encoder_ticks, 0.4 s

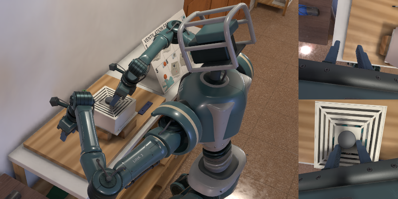R joints 98 11 -94 109 -110 79 78, 424 69 169, 43 17 -89, 39 -92 1, 38. L joints 89 89 -70 127 -93 87 41, 389 374 223, 37 1 -93, 6 -100 1, 40. Torso joints 417. Base. Camera -382 1054 1220, 42 -65 -63, -81 -58 6
3168,2168,982,3285,800,2952,2940,38,3056,3063,1246,3491,990,3043,2516,40,417,0,0,2048

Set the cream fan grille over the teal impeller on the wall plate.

3163,2160,969,3278,802,2961,2940,26,3056,3062,1246,3490,990,3043,2515,40,416,0,0,2048
